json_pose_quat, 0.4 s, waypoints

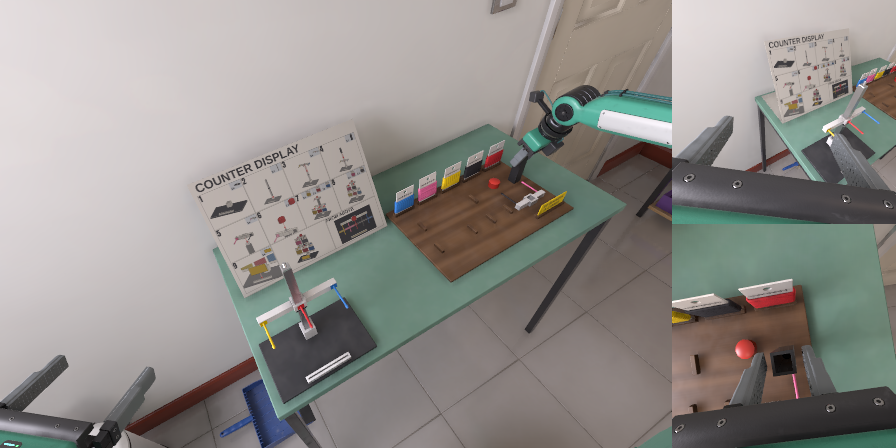R 718 -568 870, 38 3 -92, 8 -100 0, 40. L 480 408 1101, 79 -46 -40, -53 -84 -9, 110. Base. Camera 196 164 1515, 64 -21 -74, -42 -90 -11
{"right": {"position": [0.718, -0.568, 0.870], "rotation": [0.007, -0.980, -0.041, -0.195], "gripper": 0.040}, "left": {"position": [0.480, 0.408, 1.101], "rotation": [0.114, 0.797, -0.258, 0.534], "gripper": 0.110}, "base": [0.000, 0.000, 0.000]}

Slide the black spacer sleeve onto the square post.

{"right": {"position": [0.722, -0.567, 0.861]}, "left": {"position": [0.479, 0.408, 1.101]}}
